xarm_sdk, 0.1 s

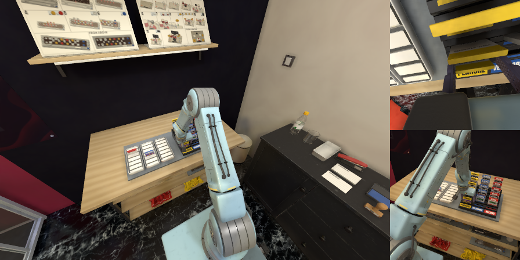R 607 -51 67, 17 -1 -99, 1 -100 1, 70. Base. Camera 15 146 739, 67 -35 -65, -46 -89 0
arm.set_servo_cartesian([607.0, -50.7, 67.0, 179.6, -9.8, 0.4])
arm.set_gripper_position(821)
base.move(0.0, 0.0, 0.0)

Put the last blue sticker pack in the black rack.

arm.set_servo_cartesian([607.0, -48.5, 70.0, 179.6, -9.8, 0.2])
arm.set_gripper_position(850)
base.move(0.0, 0.2, 0.0)
